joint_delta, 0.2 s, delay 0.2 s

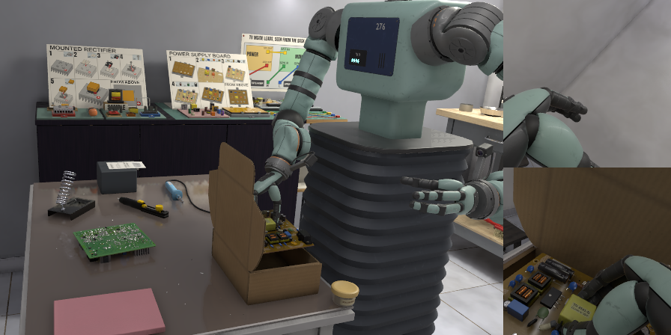R joints 23 5 -56 91 14 -75 99, 383 102 116, 0 41 -91, 100 -3 -1, 24, tips 13 18 105, 16 54 105, 4 55 104. L joints -39 47 6 114 51 26 73, 324 444 300, 82 -56 6, -56 -83 -2, 81, tips 13 10 103, 18 -89 104, 3 -89 105. Torso joints 343. Base. Camera 869 954 513, -44 -86 -27, -89 44 7

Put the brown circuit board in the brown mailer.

R505488495470469551514485t502526491i500482493m500493497 L500500500500500500500500 B500500500
